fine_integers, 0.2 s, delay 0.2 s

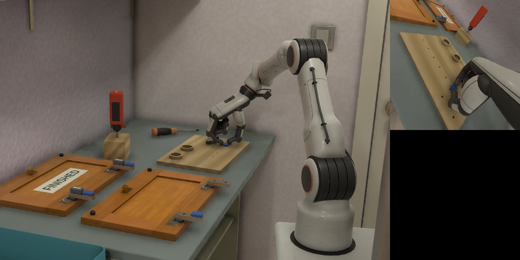R 356 -531 815, 0 0 -100, 96 27 0, 2, tips 24 48 154, 26 82 157, 9 62 97, -14 57 86, -30 57 78. Camera 274 1383 1391, 10 -96 -26, -99 -11 3
35629,-53052,81493,18940,25021,-10,216,2422,4845,15433,2556,8197,15666,900,6185,9659,-1380,5695,8643,-2991,5733,7759

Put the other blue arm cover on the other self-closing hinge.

35642,-53043,81712,18960,25010,-3,45,2456,5238,15317,2570,7799,15478,903,6289,9204,-1376,5837,8218,-3031,5878,7359
